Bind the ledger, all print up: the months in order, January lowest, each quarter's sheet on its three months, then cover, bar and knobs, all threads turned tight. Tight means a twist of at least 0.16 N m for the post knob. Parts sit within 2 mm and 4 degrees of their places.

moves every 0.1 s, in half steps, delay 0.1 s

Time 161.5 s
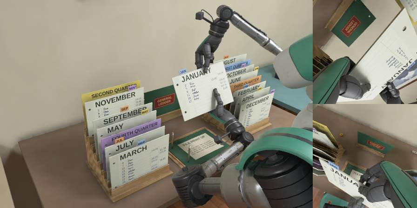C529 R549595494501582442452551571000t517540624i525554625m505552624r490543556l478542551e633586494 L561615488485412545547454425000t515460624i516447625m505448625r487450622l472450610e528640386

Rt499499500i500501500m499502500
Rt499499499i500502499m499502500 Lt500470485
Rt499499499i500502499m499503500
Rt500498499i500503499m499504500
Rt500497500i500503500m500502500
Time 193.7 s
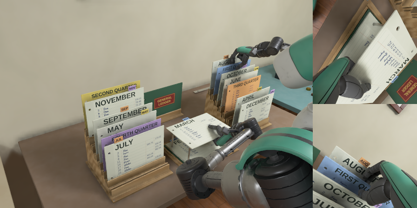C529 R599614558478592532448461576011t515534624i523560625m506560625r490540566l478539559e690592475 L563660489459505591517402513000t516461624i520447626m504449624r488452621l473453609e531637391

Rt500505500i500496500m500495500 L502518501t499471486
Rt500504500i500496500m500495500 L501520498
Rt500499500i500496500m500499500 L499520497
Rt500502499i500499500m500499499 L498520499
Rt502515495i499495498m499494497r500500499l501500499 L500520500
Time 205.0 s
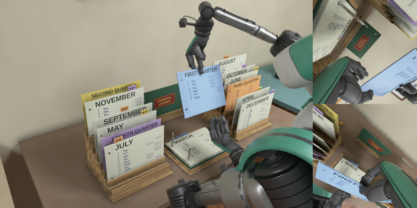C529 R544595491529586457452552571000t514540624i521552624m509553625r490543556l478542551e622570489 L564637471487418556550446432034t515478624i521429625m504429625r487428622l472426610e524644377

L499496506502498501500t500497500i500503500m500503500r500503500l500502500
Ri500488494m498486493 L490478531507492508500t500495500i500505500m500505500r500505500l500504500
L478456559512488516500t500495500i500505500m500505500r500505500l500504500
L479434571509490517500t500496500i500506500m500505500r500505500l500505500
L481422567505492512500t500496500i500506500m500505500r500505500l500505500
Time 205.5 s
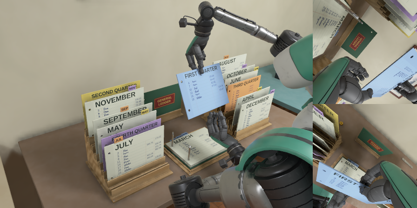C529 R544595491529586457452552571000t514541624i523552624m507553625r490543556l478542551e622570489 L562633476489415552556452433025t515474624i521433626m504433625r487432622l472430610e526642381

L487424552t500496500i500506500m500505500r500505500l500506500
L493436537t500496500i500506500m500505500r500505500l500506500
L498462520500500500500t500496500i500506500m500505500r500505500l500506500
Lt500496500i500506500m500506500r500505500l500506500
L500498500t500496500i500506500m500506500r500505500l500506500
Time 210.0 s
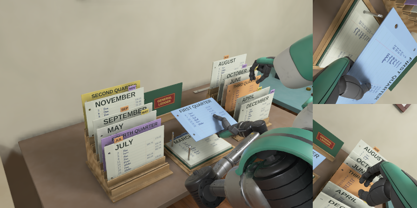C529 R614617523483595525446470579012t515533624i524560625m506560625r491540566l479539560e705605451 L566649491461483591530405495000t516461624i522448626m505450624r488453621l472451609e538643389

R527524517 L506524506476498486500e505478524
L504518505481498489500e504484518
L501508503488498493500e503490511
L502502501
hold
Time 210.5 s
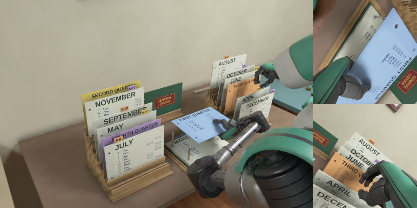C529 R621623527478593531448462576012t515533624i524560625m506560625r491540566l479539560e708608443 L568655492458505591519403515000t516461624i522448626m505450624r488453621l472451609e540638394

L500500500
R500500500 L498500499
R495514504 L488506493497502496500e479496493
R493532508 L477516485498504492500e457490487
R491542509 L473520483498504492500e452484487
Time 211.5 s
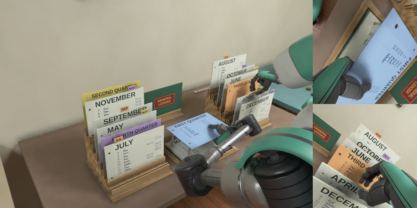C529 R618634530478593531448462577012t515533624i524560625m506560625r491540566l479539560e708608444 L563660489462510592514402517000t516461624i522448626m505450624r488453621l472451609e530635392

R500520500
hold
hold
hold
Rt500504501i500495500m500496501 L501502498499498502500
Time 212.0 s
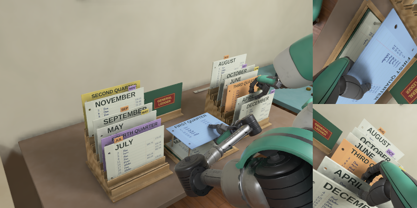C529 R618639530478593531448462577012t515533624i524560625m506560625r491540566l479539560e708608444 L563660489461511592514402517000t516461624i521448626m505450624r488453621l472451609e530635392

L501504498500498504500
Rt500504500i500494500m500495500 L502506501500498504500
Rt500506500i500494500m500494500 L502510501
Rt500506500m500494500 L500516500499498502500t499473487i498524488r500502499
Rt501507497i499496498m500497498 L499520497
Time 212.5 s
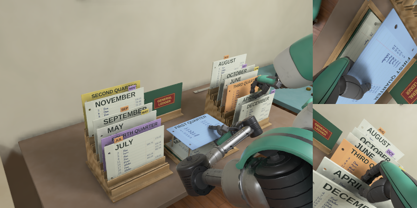C529 R618639530478593531448462577002t515537625i524554626m506554626r491540566l479539560e708608444 L563662489460510591516403518000t516461624i521448626m505450624r488453621l472451609e532635392

Rt503520491i497491495m499493494r499500498l500500498 L501520498
Rt504531484i496486492m499488491r500500497 L500522500
Rt504531484i496485493m499486492r500500497l501500497 L498520499
Rr500500497 L498518499
Rt504530485r500500497l501501498 L498512499
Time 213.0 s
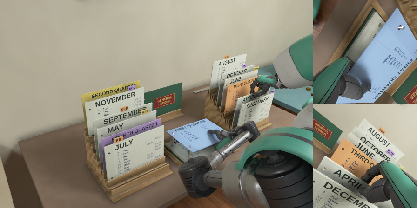C529 R619639530479593531448463577000t515540624i523553625m509554625r490541563l479539557e708608444 L563667489459510591516403518000t515461624i521449626m505450624r487452621l472451609e533637392

Ri497484493m496486492r500500497l501500498
Rr500500497l500500498 L501500498i498522489r502505498
hold
Rr500501497l500500498
Lr501504498
Rl500501498 L500490500506500494500
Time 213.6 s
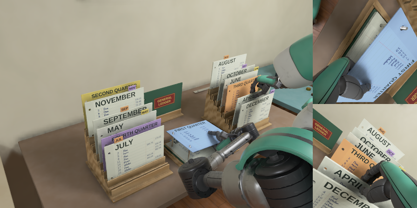C529 R618639530478593530448463577000t514540624i524553625m504554625r490541558l479540554e708608444 L563668489459510591517403518000t515461624i521449626m505450624r488452622l472451609e533637391

L501472503511500485500
Rr499501499l500501499 L501470503512500484500
hold
hold
L500502500
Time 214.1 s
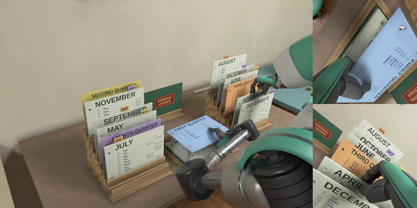C529 R618639530478593530448463577000t514540624i524553625m504554625r490542556l478541552e708608444 L563664490460508591508401512000t515461624i521449626m505450624r488452622l472451609e531637390

L501506498
L499514497
L498518499
L498520499
L500514500t501472486l501502499
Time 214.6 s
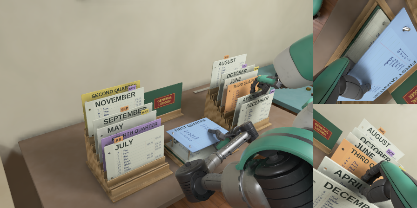C529 R618639530478593530448463577000t514540624i524553625m504554625r490542556l478541552e708608444 L563667490460508591508401512000t515462624i521450626m505450624r488451622l472451610e531638389

hold
Rt504529486r500501499l500501499
Li498519490
hold
L502490501504502493500
L502474501511502485500
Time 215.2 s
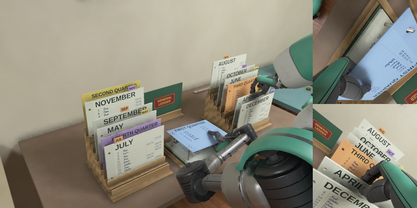C529 R618639530478593530448463577000t514540624i524553625m504554625r490543556l478542551e708608444 L563668489460508591508401512000t515462624i520451625m505450624r488451622l472451609e531638389

L502472501512502484500
hold
L500498500
L500502500
L500508500l503502499
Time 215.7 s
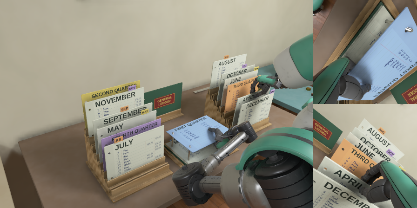C529 R618639530478593530448463577000t514540624i524553625m504554625r490543556l478542551e708608444 L563664490462506592501400506000t515462624i520450625m505450624r488451622l472451609e529639387

L500514500
L501518498
L501518498t502471487m500506497l499500500
L501514498
L500506500
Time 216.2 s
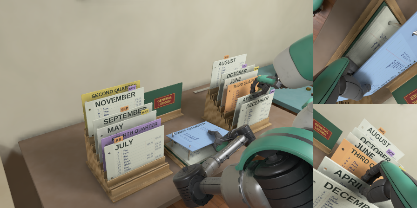C529 R618639530478593530448463577000t514540624i524553625m504554625r490543556l478542551e708608444 L563668490462506592501400507000t515463624i520451625m505450624r488451622l473452609e529640386

Rt503529486i496483492 L500502500t502470486i499518491l501501500
hold
hold
L498496499509500489500t501484494i499509496m500503498r500502499l499500500
L497494498517500478500t500499500i499500500m500501500r500501500
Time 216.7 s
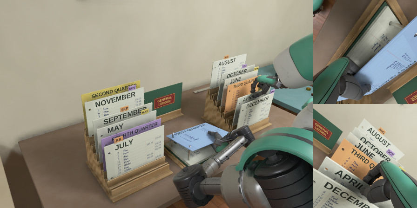C529 R618639530478593530448463577000t512540624i519553625m504554625r490543556l478542551e708608444 L563669490462506592501400507000t515463624i520451625m504450624r488451622l473452609e529640386

L497490498520502472500t500501500i500499500m500499500r500499500l499498500
L497490498519502474500t500501500i501498500m500498500r500499500l500498500
L501490503511500488500i501498500m500497500r500497500l500497500
R501494498 L508494507503498504500t500502500i500498500m500497500l500497500
R501478498 L513494510498496512500t500507500i500488500m500490501r500488500l500490500
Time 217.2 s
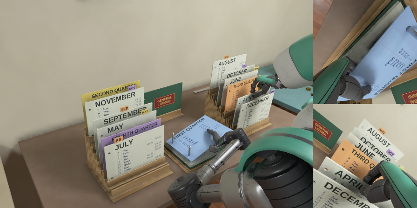C529 R618639530478593530448463577000t512540624i518553625m504554625r490543556l478542551e708608444 L563667490463500593483402493003t515466624i521447625m504447624r488448622l473449609e526642380

R500454500498500499500 L512494511497494517500t500512500i500481499m500488500r500484500l499482500
R495428504489500491500e491488536 L512494511496494519500t500511500i500481499m500488501l500481500
R487410502481500485500 L510494510496494519500t500506500i500485499m500491501r500492499
R465406485478500486500t504528486 L514496512496496519500i500497500m500492500r500494499l501494500
R444412469482500487500 L519494515497496517500i501502501m500494500l500498500
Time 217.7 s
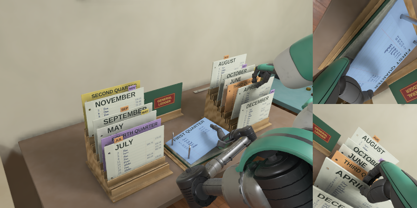C529 R617623530485596522446473579000t512540624i518553625m504553624r490543556l478542551e706605450 L566665493459496591498400495035t515478625i520424624m504431626r488431622l473428609e532641387

R430426454489500491500 L531494522500500509500i500504501m500497500r500498500
R422436447494500494500 L542494528502506501500m499500500
R417442444495500497500 L553496520502510497500i500502500m500501500
R416442446495500497500 L559498501502510497500
R418442445495500497500 L562502468497508496500m500501500
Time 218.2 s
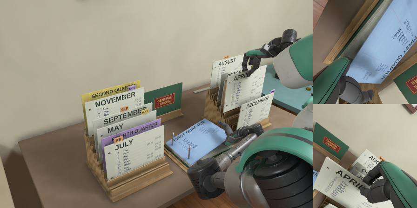C529 R598606517490599514444483581000t512540624i518553625m504553624r490543556l478542551e695595469 L576664498462494592503400495035t515478625i521428626m504428625r488428621l473426609e540639393

R418442445496500495500 L560504438e520534472
R418442442496500495500t503528486 L559502419497502498500e528554454
R418442442495500497500e411440549 L553500417500500500500e539562444
R417444444495500497500e408436538 L524486445509500508500e526548450
R416448449491500495500 L490470476521498516500e507528463
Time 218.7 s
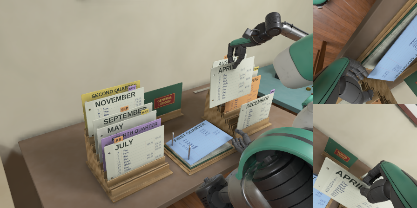C529 R580593504493599509444488582000t512540624i518553625m504553624r490543556l478542551e675582485 L590665483465496594501400497034t515478625i521428626m504429625r488428621l473426609e546649386

R417468456484500488500 L469462494528498520500e491514472
R420488467475500484500 L463460496529498521500e479508479
R430508481471500479500 L463462493531498522500e478508478
R443520491469498478500 L464464491531498522500e479508477
R452524496468498480500t502529486i501483492 L466466488531498522500e474504476
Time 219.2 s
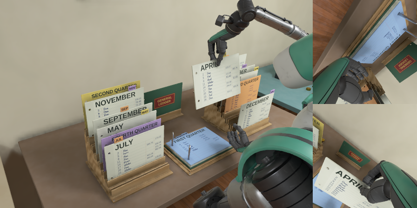C529 R558587493507599490444512582000t512540624i518553625m504553624r490543556l478542551e649569490 L583654479467467588519406472034t515478625i521429625m504429625r488428621l472426609e544653378

R454524497468500480500 L464470487528498523500
R452526496469500478500i500484493m501488494 L462472486528498523500
R452526496471500479500i497490495m501487493 L462472486531498522500
R461522496475500484500t503531485i496494497 L462472486531498522500
R471516498482502487500i496497498m498485492 L462472486529498521500
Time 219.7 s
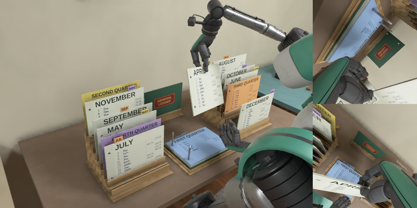C529 R547594492525589463449545574000t511539624i525549624m508554625r490543556l478542551e629568490 L574645475475439575537422449034t515478625i521429625m504429625r488428621l472426609e536653374

R486508497t505530486i498493497 L462472486529498521500
R495502497497500498500 L466472488528498520500
L471476491524498518500
Rt507529485i497492496 L479482493518498513500
L489490496509500508500
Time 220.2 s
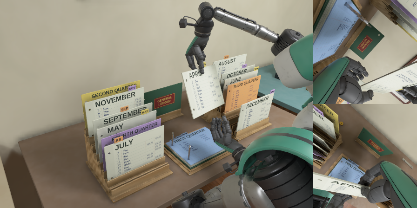C529 R544595491529586457451552571000t510540624i524550624m508554625r490543556l478542551e622569489 L566638472485421560549442435034t515478625i521429625m504429625r488428621l472426609e528649372

L497496498503500502500
Rt508530486m497484491
L500500500
hold
hold
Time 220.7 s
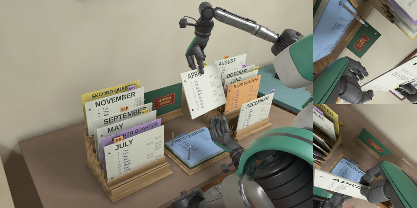C529 R544595491529586457451551571000t511540624i524551624m507554625r490543556l478542551e622569489 L564637471487418556550446432034t515478625i521429625m504429625r488428621l472426609e527649372

L496488516499490506500t500494500i500505500m500505500r500505500l500505500
Rt509530485i497490496 L490474534500480512500
L488462546500474516500t500495500i500505500m500505500r500505500l500505500
L486456549500474516500t500495500i500506500m500505500r500505500l500505500
L485444551500482512500t500495500i500505500m500505500r500505500l500505500e517476548
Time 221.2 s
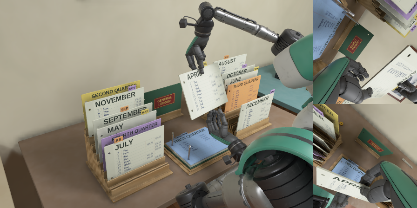C529 R544595491529586458451551571000t512540624i523551625m507554625r490543556l478542551e622569489 L562631478487417554564451440023t515472625i521434626m504434625r488434622l472432609e531648378

L486432549499490506500i500506500m500505500r500505500l500505500e506470542
L487434543t500495500i500506500m500505500r500505500l500506500e500474532
Rt510530485i497489495 L491448532t500495500i500506500m500505500r500505500l500506500e501480523
L497472517t500495500i500506500m500505500r500505500l500506500
L499488506t500495500i500506500m500505500r500505500l500506500
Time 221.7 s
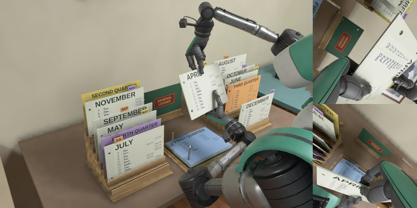C529 R544595491529586458451551571000t512540624i523551625m507554625r490543556l478542551e622569489 L559618488487416553570454445008t515465625i521443626m504441625r488441622l472440609e533642387

L500498500t500495500i500505500m500505500r500505500l500506500
Lt500498499i500503499r500505500
Lt501487495i499509496m500502498r500506500l500505500
Lt503475489i499514493m501504497
Lt505465483i499516492m501506496
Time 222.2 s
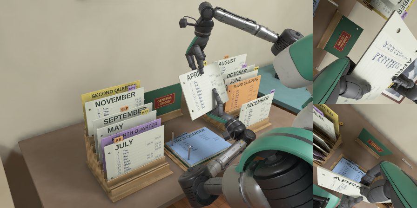C529 R544595491529586458451551571000t512540624i522552625m507554624r490543556l478542551e622569489 L559616489487417553569454445000t515463625i521448626m504448624r487450622l472449610e533641388

Rt511531484i498488494 Lt504467484i498517491r501505498
Rt508524490i499491496m498488494 Li499520491m500507497r501506497
Rt502508497i499496498m499496498 Lt504470485
Rt499500500i499500500m501501500 Lt502470485
Rt499499500i499501500m501502500
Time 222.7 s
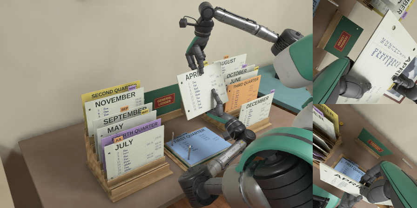C529 R544595491529586457451551571000t512538624i523552625m505553624r490543556l478542551e622569489 L559617489487417554569454445000t517460624i523446626m504449624r487451622l472450610e533641388

Rt500499500i500502500m501503500
Rt500499499i500502500m500503500
Rt501497499i500505500m501504500r500499502l500499501
Rt502497500i500505500
Rm500503501r500499505l501498505
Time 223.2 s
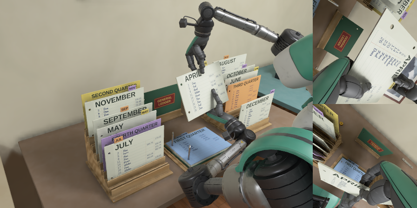C529 R544595491529586457451551571007t513535624i523557625m507558624r490542557l478541551e622569489 L559617489487417553569454445000t517460624i523446626m504449624r487451622l472450610e533641388

Ri501502501l501499503
Rt501500500r500499506l501499506 Lt500470485i496521490
Rt501500500i501501500r500499505
R500496500r500499504l500499504
R496484507
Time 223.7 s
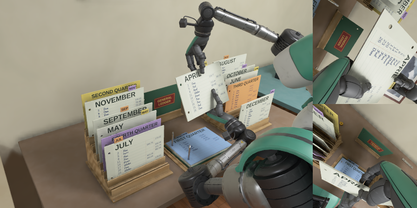C529 R544595491529586457451551571011t515534624i524560625m507560625r490541564l479539558e622569489 L559617489486417553569454445000t517460624i522446626m504449624r487452622l472450610e533641388

R488470514r500500502 L501502498
R474448518503500504500 L505524487497500498500
R460438514507502508500 L510546478491500492500t499471485i497522489m501507496
R446464481515504518500 L513550482481500485500
R437502444523506529500e504490497 L513542493472500480500
